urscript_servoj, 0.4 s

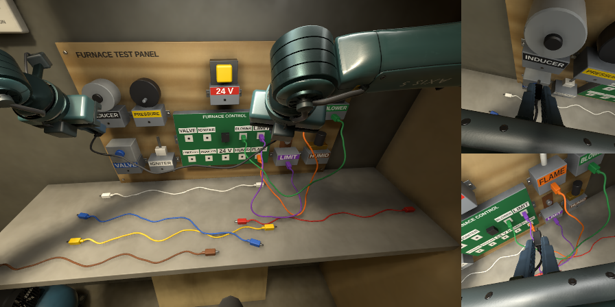R joints 123 31 -99 120 -106 90 -79, 470 -102 292, 70 -14 -70, -22 -98 -2, 12. L joints 137 68 -122 119 -107 66 -122, 514 321 271, 70 6 -71, 8 -100 -1, 12. Torso joints 385. Base. Head 0 35. Camera 117 0 480, 81 0 -58, 0 -100 0
servoj([2.1530, 0.5366, -1.7246, 2.0915, -1.8475, 1.5775, -1.3841]) # right
rq_move(228) # right
servoj([2.3868, 1.1895, -2.1354, 2.0687, -1.8652, 1.1554, -2.1353]) # left
rq_move(228) # left
set_torso([0.385])
set_base([0.000, 0.000, 0.0000])
set_head([0.0000, 0.6185])

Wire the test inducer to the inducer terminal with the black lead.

servoj([2.1535, 0.5365, -1.7243, 2.0927, -1.8471, 1.5783, -1.3831]) # right
rq_move(255) # right
servoj([2.3557, 1.1545, -2.1328, 2.0287, -1.9035, 1.1236, -2.1147]) # left
rq_move(255) # left
set_base([0.000, 0.000, -0.0001])
